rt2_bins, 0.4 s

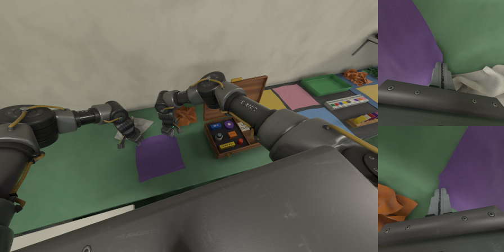R 543 -36 13, 0 0 -100, -69 72 0, 2. L 541 175 13, 0 1 -100, 71 70 0, 2. Base. Camera 117 -21 709, 54 -17 -83, -29 -96 0

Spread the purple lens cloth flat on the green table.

0 127 130 128 128 129 130 245 127 127 128 128 128 128 244 128 128 128
